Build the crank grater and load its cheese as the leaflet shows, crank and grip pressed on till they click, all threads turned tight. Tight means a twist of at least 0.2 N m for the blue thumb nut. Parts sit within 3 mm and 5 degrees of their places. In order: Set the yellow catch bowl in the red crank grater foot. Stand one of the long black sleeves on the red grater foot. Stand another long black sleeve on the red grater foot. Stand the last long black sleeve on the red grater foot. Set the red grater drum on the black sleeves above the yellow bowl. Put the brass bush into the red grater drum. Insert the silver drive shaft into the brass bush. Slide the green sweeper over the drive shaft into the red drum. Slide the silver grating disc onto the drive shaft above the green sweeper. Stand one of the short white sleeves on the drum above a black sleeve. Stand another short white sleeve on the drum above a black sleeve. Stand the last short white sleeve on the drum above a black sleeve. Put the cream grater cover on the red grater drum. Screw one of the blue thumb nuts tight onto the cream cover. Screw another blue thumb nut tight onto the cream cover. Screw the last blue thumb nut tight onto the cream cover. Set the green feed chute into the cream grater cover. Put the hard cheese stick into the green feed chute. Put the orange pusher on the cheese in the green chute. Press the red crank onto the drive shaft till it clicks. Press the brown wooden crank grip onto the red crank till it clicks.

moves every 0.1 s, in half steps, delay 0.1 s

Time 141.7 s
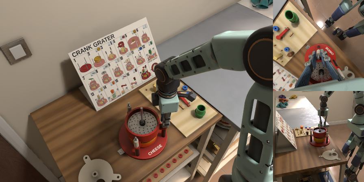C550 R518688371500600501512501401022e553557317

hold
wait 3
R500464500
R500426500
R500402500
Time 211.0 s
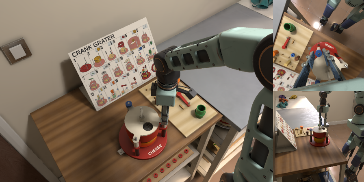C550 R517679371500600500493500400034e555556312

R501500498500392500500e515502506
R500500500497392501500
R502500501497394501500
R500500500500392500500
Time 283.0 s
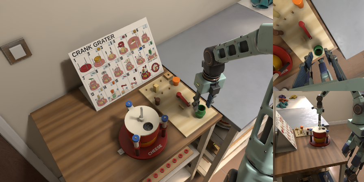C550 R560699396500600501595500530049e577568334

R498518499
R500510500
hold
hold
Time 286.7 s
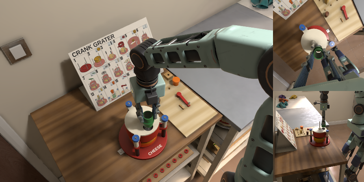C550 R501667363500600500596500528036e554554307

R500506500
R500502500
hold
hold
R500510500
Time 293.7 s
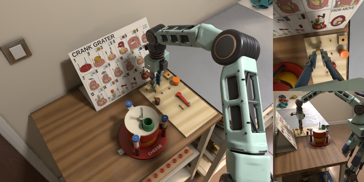C550 R513702432500600501572500569019e559597365

R493426447502502501500
R489430430500504500500
R487430420500506500500
R487434420e511438439
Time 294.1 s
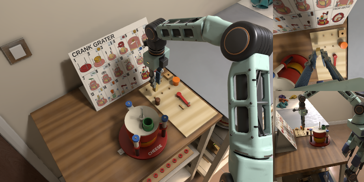C550 R511688422499600502573499568019e560584356

R488436418497504501500
R488436418497506501500
R486434417
R486434417498504499500
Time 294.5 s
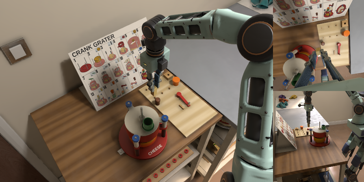C550 R508673404499600502576499565019e562570341

R487436420498506499500
R485436419
R486432417499504502500
R485434419499504502500
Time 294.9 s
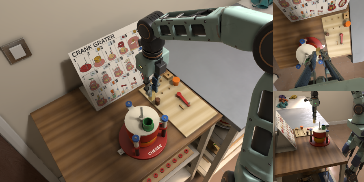C550 R505659386499600503578499563019e560559322

R485440419497504501500
R485452419497504501500
R489498434498504499500
R493546456
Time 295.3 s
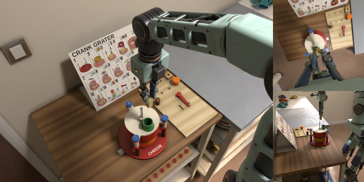C550 R502647369498600503580500560019e554553298

R496558483
R499544497
R500526500
R500514500
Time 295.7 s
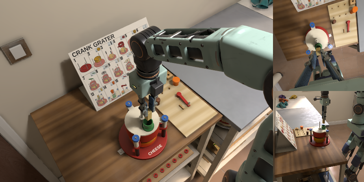C550 R501657363499600502580499560019e553553298

R500506500
hold
hold
R500506500500502500500
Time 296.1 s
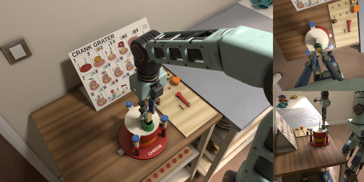C550 R501659363499600502580500560019e553553299

R500514500
R500518500500502500500
R500522500
R500532500
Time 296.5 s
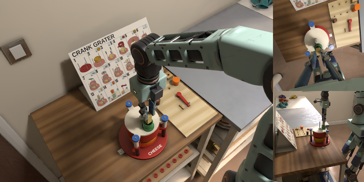C550 R501662363499600502581499559019e554553301

R500538500e513506534
R499538502
R499530502
R498520499
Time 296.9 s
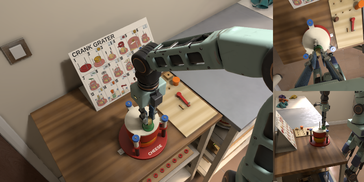C550 R501669363499600502581500558019e556555308

R500512500
hold
hold
hold
R500500500500500500508
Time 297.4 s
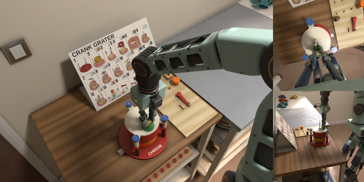C550 R501672363499600502581500559019e556555310

hold
hold
hold
hold
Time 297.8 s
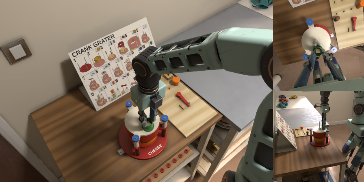C550 R501672363499600502581500559027e556555310

hold
R500464500
R499426502500500500522
R502406510
R511414524
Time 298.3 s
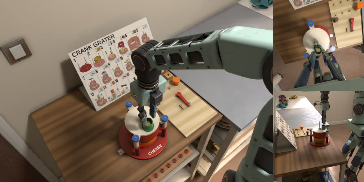C550 R501666363499600502581500559027e555554304

R525460552
R536512577
R542544588
R541552587
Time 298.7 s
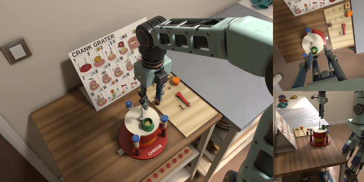C550 R506655373499600502581500559049e557554307

R538552582500498500500e534536591
R538554584e532540586
R541556586
R539554585
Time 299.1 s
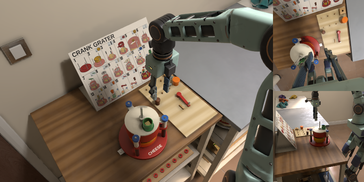C550 R515666392499600501581500559049e564562327

R539554585503498499500
R538554584
R539554585
R538554584
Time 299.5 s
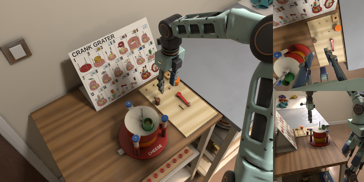C550 R523678411499600501580500560049e568572343

R539554585500498500500e514566563
R539554585e512570562
R538552584e506568553
R534548578e499566548
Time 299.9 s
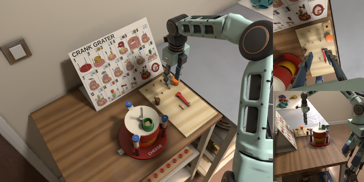C550 R532690429499600500580501560049e571587357

R526536559503498499500e498552534
R518524538e498534521
R509512524e497522512
R504506515e499512506
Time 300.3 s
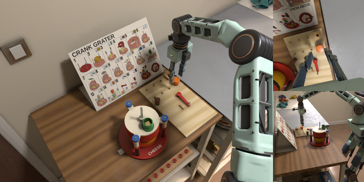C550 R538698442499600500579501561049e570599365

R501502507
hold
hold
hold
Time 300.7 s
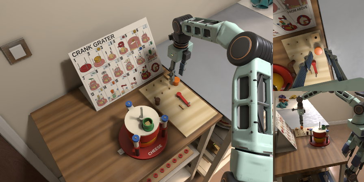C550 R539699444499600501579500561049e570601366

R502516501
R500530500
R498528499
R500516500
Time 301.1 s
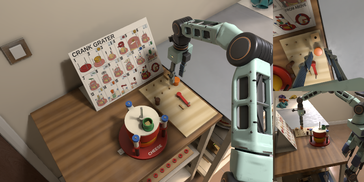C550 R539702444500600501579500561049e570602367

hold
hold
R500500500500500500483
hold
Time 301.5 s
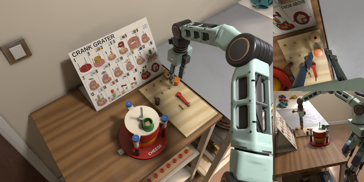C550 R539705444500600501579500561049e570603367

hold
hold
hold
hold
R493470486500500500495
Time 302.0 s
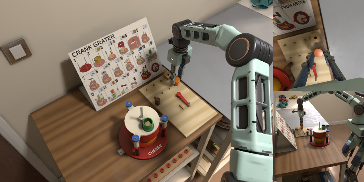C550 R539705444500600501579500561036e570603367

R485440469
R474428445
R466436427
R463444421498502499500e501432448
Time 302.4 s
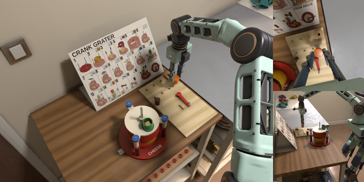C550 R536695437499600502579499561036e570593361

R462444416
R462446418
R460444417
R463446419
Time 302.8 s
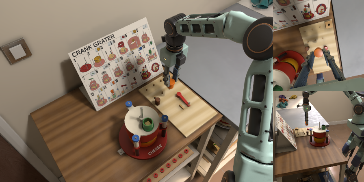C550 R527682419500600502580499560036e569578349

R462446418
R460446417
R462446418497502501500e487458433
R463446419e486462431
